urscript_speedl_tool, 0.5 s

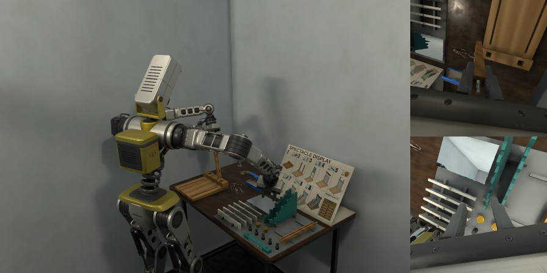R 253 864 1535, 2 89 46, 91 17 -37, 41. L 10 746 1955, 10 94 -32, -50 33 80, 17. Base. Camera 1018, -2 33 94, 100 6 0

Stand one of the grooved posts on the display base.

speedl(in_tool([-0.091, 0.175, 0.014, -0.37, -0.22, 0.56]), a=5) # right
rq_move(159) # right
speedl(in_tool([-0.023, 0.152, -0.029, -0.50, -0.15, -0.09]), a=5) # left
rq_move(255) # left
set_base([0.000, 0.000, 0.000])
